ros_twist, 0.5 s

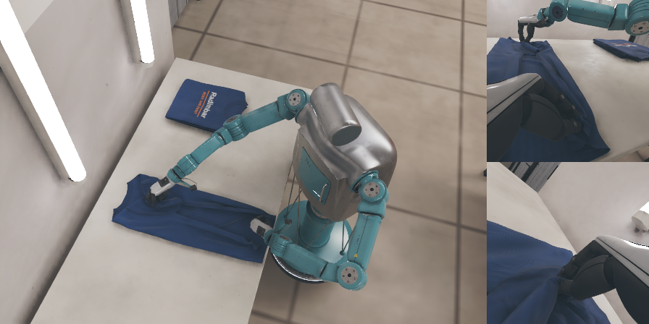R 746 -263 41, 37 1 -93, 93 2 37, 0, tips 15 38 125, 22 51 126, 6 53 125. L 383 16 32, -52 -50 -69, -70 72 0, 0, tips 15 -36 125, 23 -50 126, 7 -51 125. Base. Camera 937 700 1726, -30 -48 -83, -87 49 4

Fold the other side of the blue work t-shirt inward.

right_twist: {linear: {x: 0.000, y: 0.000, z: 0.003}, angular: {x: 0.00, y: 0.00, z: 0.00}}
right_gripper: {position: 0.038}
right_thumb: {thumb_x: -0.004, thumb_y: -0.067, thumb_z: 0.015}
right_index: {index_x: 0.002, index_y: 0.056, index_z: 0.008}
right_middle: {middle_x: -0.001, middle_y: 0.039, middle_z: 0.006}
left_twist: {linear: {x: -0.002, y: 0.004, z: 0.002}, angular: {x: 0.00, y: 0.00, z: 0.00}}
left_gripper: {position: 0.046}
left_thumb: {thumb_x: -0.003, thumb_y: 0.067, thumb_z: 0.014}
left_index: {index_x: 0.001, index_y: -0.062, index_z: 0.006}
left_middle: {middle_x: -0.001, middle_y: -0.044, middle_z: 0.003}
cmd_vel: {linear: {x: 0.000, y: 0.000}, angular: {z: 0.000}}
